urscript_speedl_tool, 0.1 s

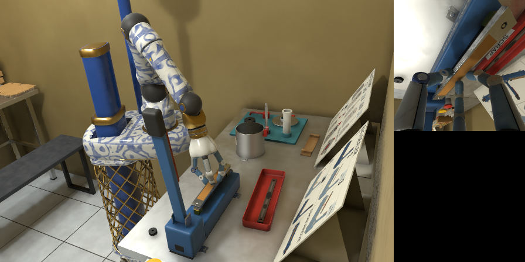R -12 627 889, 18 95 -26, 87 -28 -40, 23, tips 0 -22 146, 14 16 146, -13 7 143. Base. Camera 1533, -4 45 89, 100 10 0

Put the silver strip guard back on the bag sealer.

speedl(in_tool([0.001, -0.002, 0.008, -0.04, 0.03, 0.04]), a=5)
rq_move(241)
set_thumb([0.000, 0.000, 0.000])
set_index([0.000, 0.000, 0.000])
set_middle([0.000, 0.000, 0.000])
set_base([0.000, 0.000, 0.00])
